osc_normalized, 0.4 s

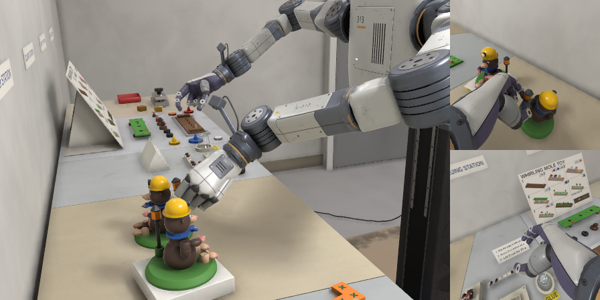R 515 -389 155, 49 59 -64, 77 -64 0, 54, tips 15 12 124, 24 81 125, 7 82 125, -10 40 66, -22 39 60. L 670 169 95, 53 -48 -70, -64 -76 3, 0, tips 18 -36 106, 19 -55 107, 7 -44 67, -10 -42 59, -22 -40 54. Base. Camera 813 1015 470, -27 -91 -31, -96 29 -4

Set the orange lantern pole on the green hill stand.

[0.000, 0.000, 0.000, 0.000, 0.000, 0.000, -0.14, 0.000, 0.000, 0.000, 0.000, 0.000, 0.000, 0.000, 0.000, 0.000, 0.000, 0.000, 0.000, 0.000, 0.000, 0.000, 0.085, -0.026, -0.032, -0.129, -0.139, 0.020, 1.00, 0.000, 0.000, 0.000, 0.000, 0.000, 0.000, 0.000, 0.001, -0.006, 0.000, 0.000, 0.000, 0.000, 0.000, 0.000, 0.000, 0.000, 0.000]
